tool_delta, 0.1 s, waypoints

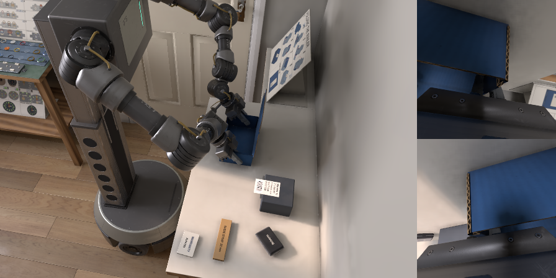R 126 1128 856, 60 79 -12, 21 -1 98, 10. L 171 1114 1059, 63 77 -13, 20 1 98, 13. Base. Camera 1156, 0 76 65, 100 0 0

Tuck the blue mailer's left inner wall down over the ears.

R501498503501499500499 L515500519499501500496 B500500500
